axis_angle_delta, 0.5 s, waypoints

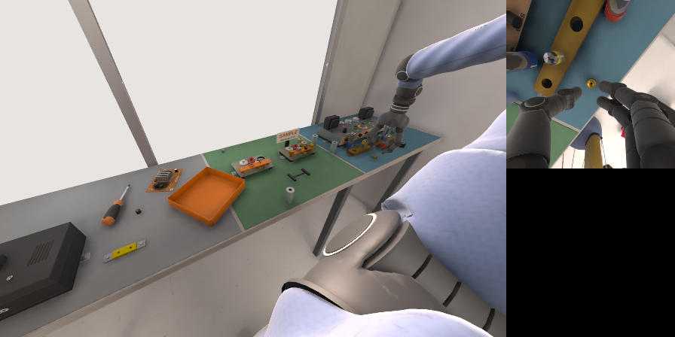R 268 -1003 65, 0 0 -100, -95 -30 0, 25, tips 0 -26 176, 15 22 177, -15 22 177. Base. Head -40 37. Camera 118 -66 487, 61 -51 -61, -65 -76 0

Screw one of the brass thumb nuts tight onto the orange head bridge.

position: 0.0 -0.1 -0.9; rotation: -0.97 -0.21 0.09 0.5; gripper: 2.6; thumb: 0.0 0.1 0.0; index: 0.0 0.2 0.1; middle: 0.0 0.2 0.1
base: 0.0 0.0 0.0
head: 0.1 0.0
